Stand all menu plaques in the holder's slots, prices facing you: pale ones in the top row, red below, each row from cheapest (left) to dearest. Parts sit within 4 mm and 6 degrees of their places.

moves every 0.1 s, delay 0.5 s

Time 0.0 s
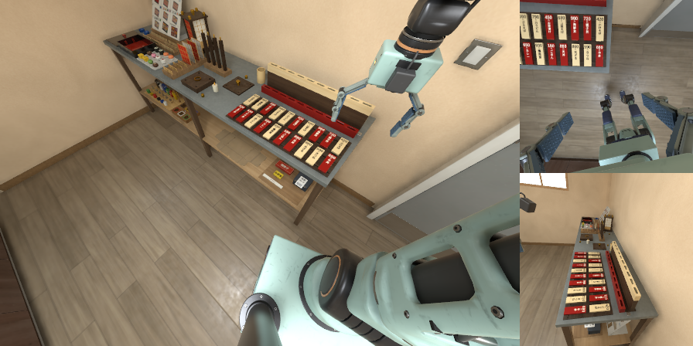C558 R569582337500600500592500461138e545497254

hold
B500501500
B501503499
B503505498
B504508497
B505511496
B506514495
B507517494
B508519494
B509521493
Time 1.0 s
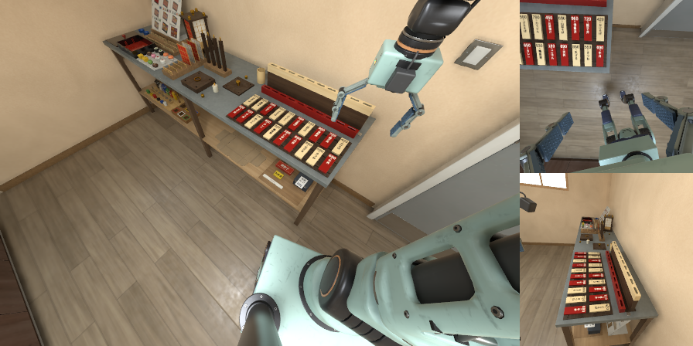C558 R569582337500600500592500461138e545497254

B510523492
B511526491
B512528490
B513529489
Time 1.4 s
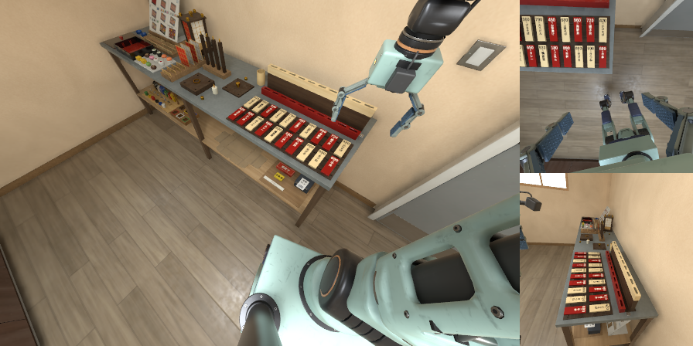C558 R569582337500600500592500461138e544497255

B514531489
B514533488
B515534488
B515535488
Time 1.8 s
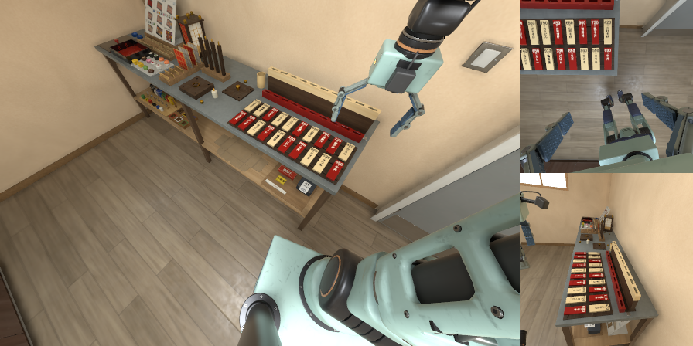C558 R569582337500600500592500461138e544497256

B516537487
B517538486
B517538486
B517538487
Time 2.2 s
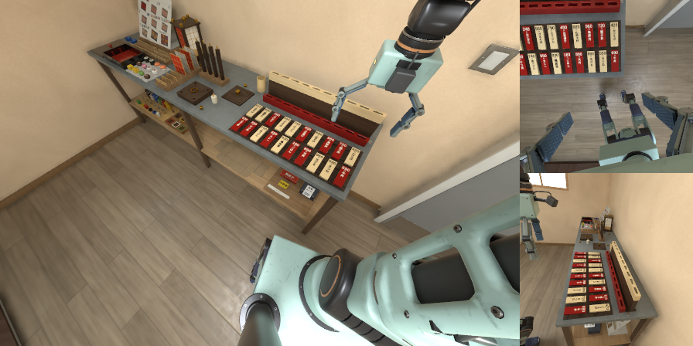C558 R569582337500600500592500461138e545497254

B517539487
B517539486
B517539486
B517539486
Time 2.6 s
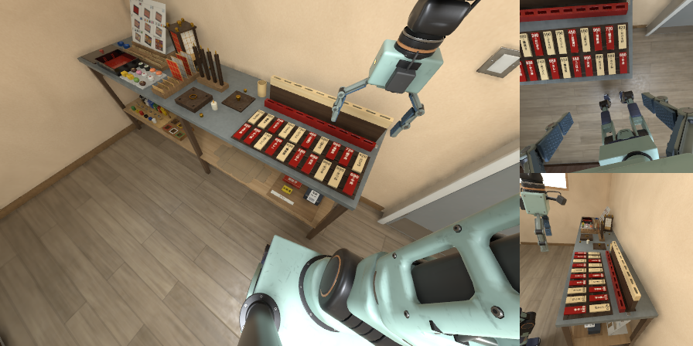C558 R570582337500600500592500461138e544497256

B517538486
B517537487
B516537487
B515536488
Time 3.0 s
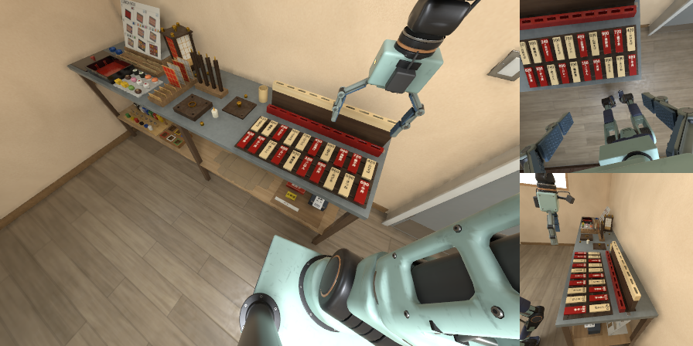C558 R569582337500600500592500461138e545497254

B515535488
B515533488
B514532488
B513530489
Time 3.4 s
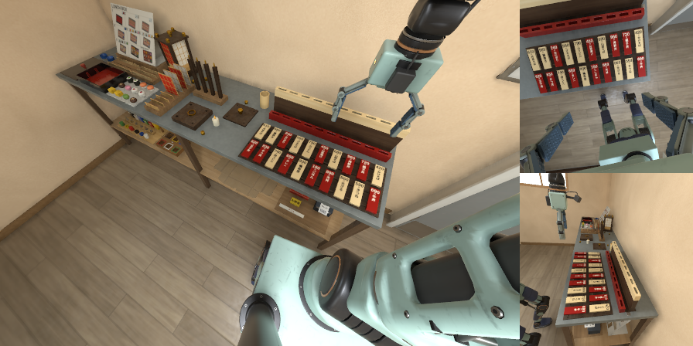C558 R569582337500600500592500461138e544497256

B512528490
B511526491
B511524492
B510522492
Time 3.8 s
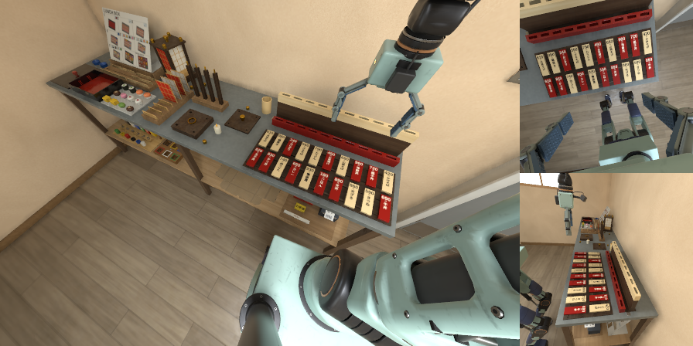C558 R569582337500600500592500461138e544497256

B508520493
B507517494
B506514495
B505512496
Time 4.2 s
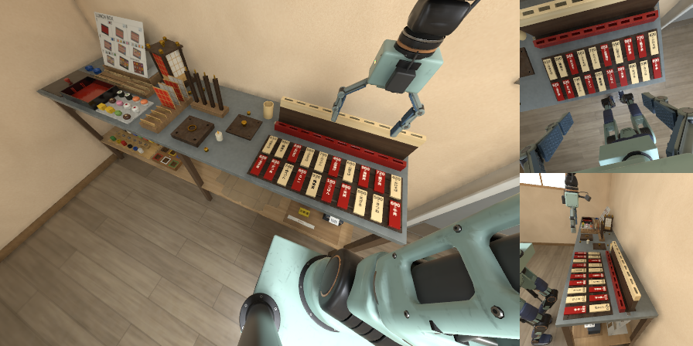C558 R569582337500600500592500461138e545497254

B504510497
B503507498
B502504498
hold
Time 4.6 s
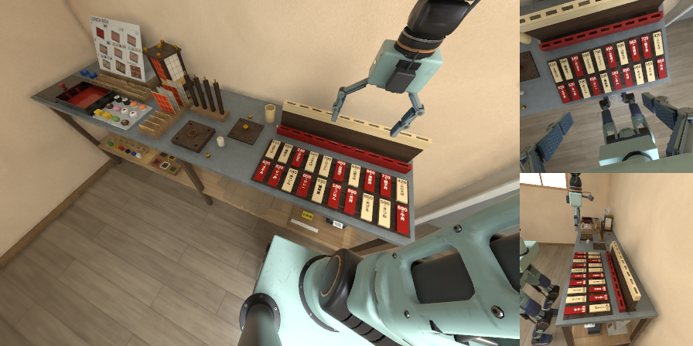C558 R570582337500600500592500461138e545497255

hold
hold
R502501502
R507505507
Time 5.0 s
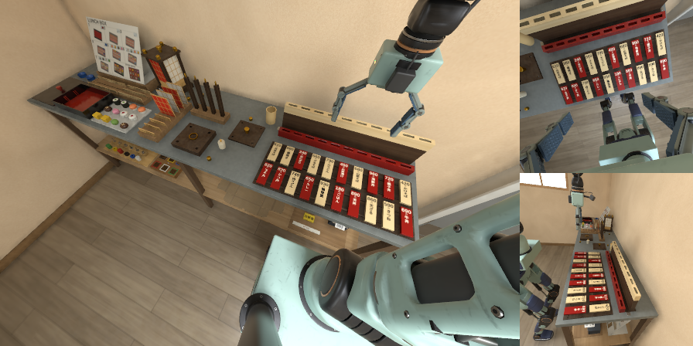C558 R570582337500600500592500461138e545497254

R516510514500499500500
R526517521500498500500
R534523526500497500500
R539529528501497500500
R540532526501497500500
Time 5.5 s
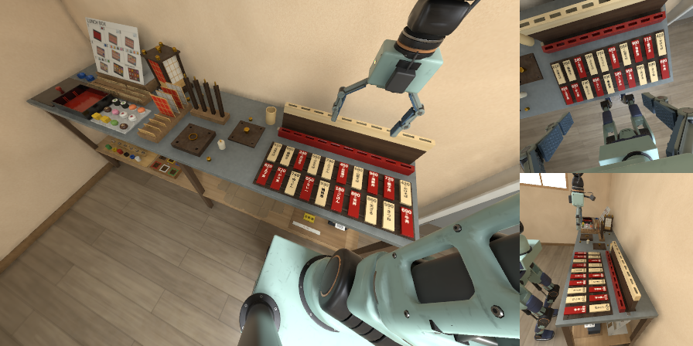C558 R570582338500600500592500461138e546497256

R537531522
R532527517501498499500
R523521512
R512511506
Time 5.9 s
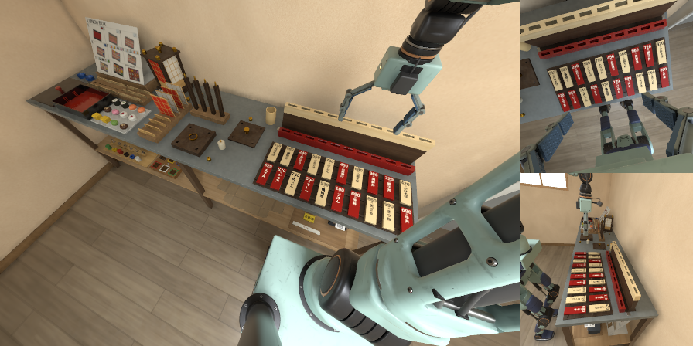C558 R582590347500600500593500464138e556501270

R504503501
hold
hold
hold
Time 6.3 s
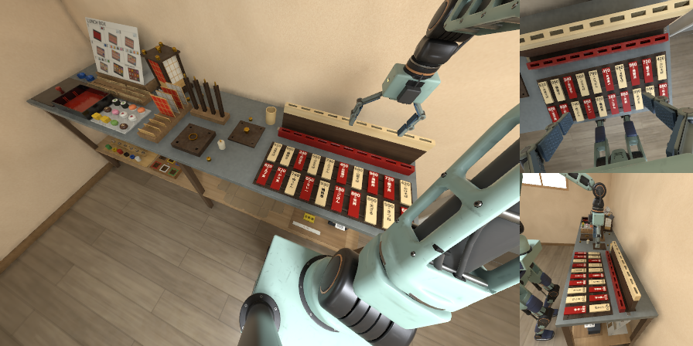C558 R596602355499600499594500467138e564506279

R514502496497500501460
R529506492494500502460
R539514489494500503460
R540521488495501502460
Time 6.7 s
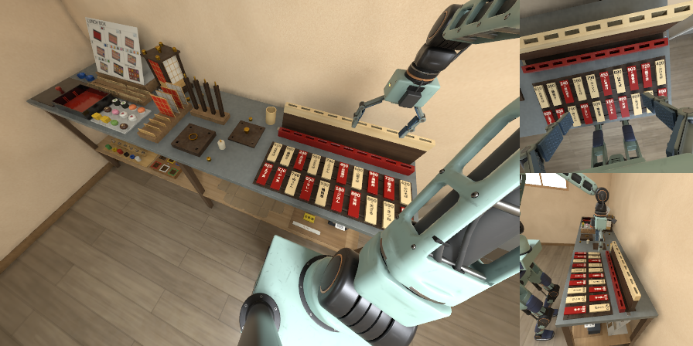C558 R600605357500600500595500468138e566507281

R539526487495501502460e528519511
R538530488496501502460
R538532488496502501466
R536531489496502501500
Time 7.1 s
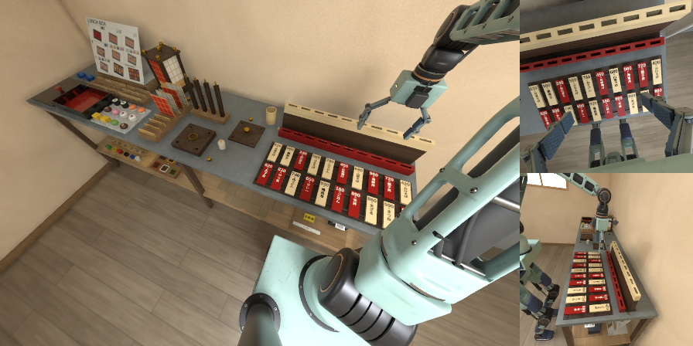C558 R606606355499600496595500468130e569509284

R536531489495501501500
R537531489496501501500
R537532488496502501500
R537531488496502501500
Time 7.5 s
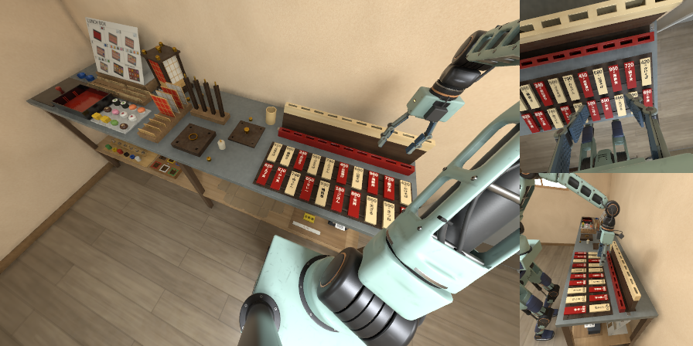C558 R625619349494599488594501466067e584521291

R537532488495501501500
R537532489495501500500
R535534490496501500500
R531535490496500501500
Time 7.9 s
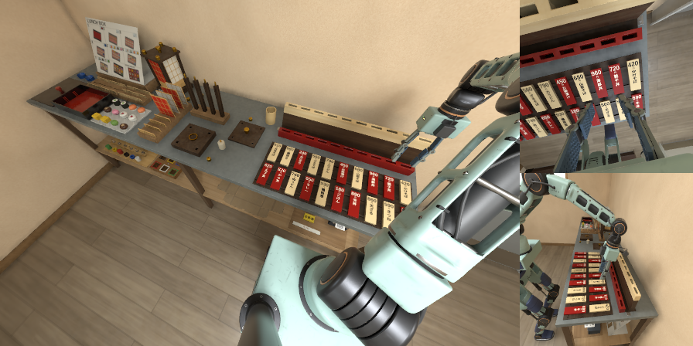C558 R639631345492598482593501464055e593530295

R520534493496500501500
R510530497496500501500
R504517500
hold
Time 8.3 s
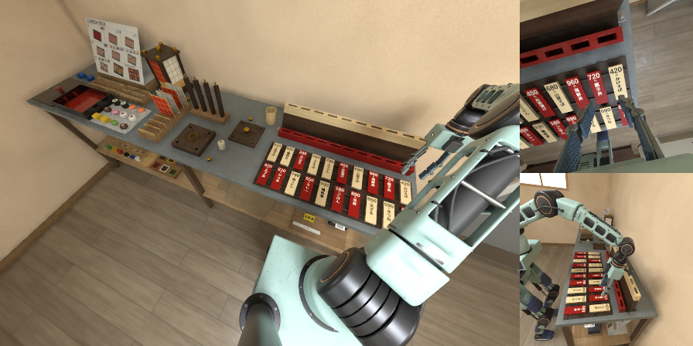C558 R655645340489596475592500462055e604549300

hold
hold
hold
hold
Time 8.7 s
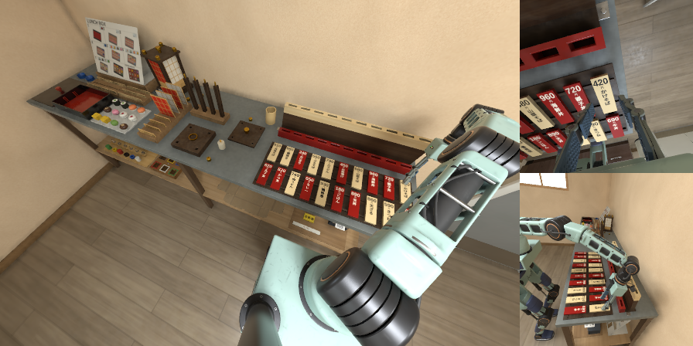C558 R665659336486594469592500462055e610571303

R499509501
R498519503500499500500
R499524503
R500521501
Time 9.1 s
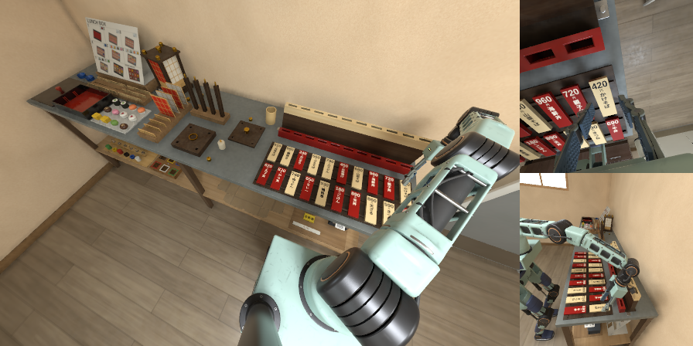C558 R665661337487594468592500462055e610573303

R500513500
hold
R500500500
hold
